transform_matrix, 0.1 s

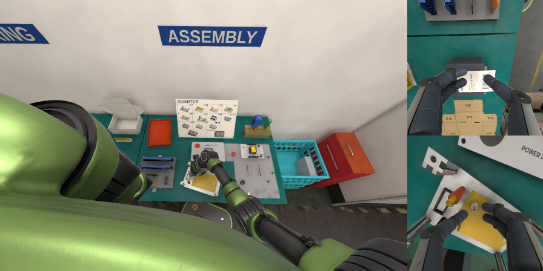R 323 151 41, 0 0 -100, 69 -72 0, 25, tips 0 -22 145, 12 20 146, -12 21 147. L 125 635 150, 0 0 -100, -97 -23 0, 29, tips 0 24 145, 12 -22 146, -12 -22 146. Base. Camera 94 27 1015, 45 17 -87, 36 -93 0
right matrix: 0.724 0.690 0.002 0.323 0.690 -0.724 -0.001 0.151 0.000 0.002 -1.000 0.041; gripper: 0.025; thumb: 0.000 -0.022 0.145; index: 0.012 0.020 0.146; middle: -0.012 0.021 0.147
left matrix: 0.229 -0.973 0.000 0.125 -0.973 -0.229 -0.003 0.635 0.003 0.001 -1.000 0.150; gripper: 0.029; thumb: 0.000 0.024 0.145; index: 0.012 -0.022 0.146; middle: -0.012 -0.022 0.146
base: 0.000 0.000 0.000

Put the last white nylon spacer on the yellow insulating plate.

right matrix: 0.664 0.748 0.002 0.306 0.748 -0.664 -0.001 0.114 0.000 0.002 -1.000 0.058; gripper: 0.026; index: 0.012 0.021 0.146
left matrix: 0.229 -0.973 -0.001 0.125 -0.973 -0.229 -0.003 0.635 0.002 0.001 -1.000 0.150; gripper: 0.030; thumb: 0.000 0.024 0.146; index: 0.012 -0.023 0.146; middle: -0.012 -0.023 0.146
